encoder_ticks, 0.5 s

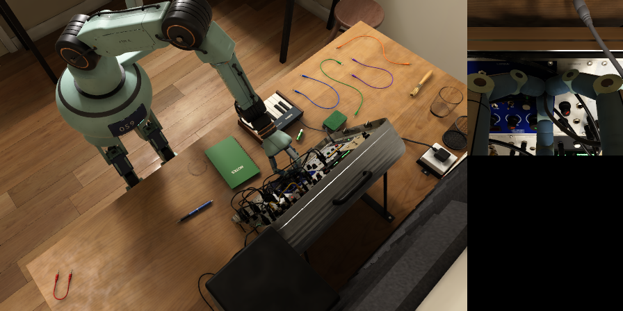R joints -34 55 99 45 -46 -80, 609 285 91, 86 0 -50, 25 87 43, 2, tips 0 -9 131, 7 4 132, -9 5 132. Torso joints 292. Base. Camera 880 -187 1099, -39 31 -87, 66 75 -3
1666,2677,3169,2558,1525,1138,2,0,-9,131,7,4,132,-9,5,132,292,0,0,2048

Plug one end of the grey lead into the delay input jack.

1665,2674,3174,2559,1523,1139,39,0,-24,132,26,15,132,-25,14,133,292,0,0,2048
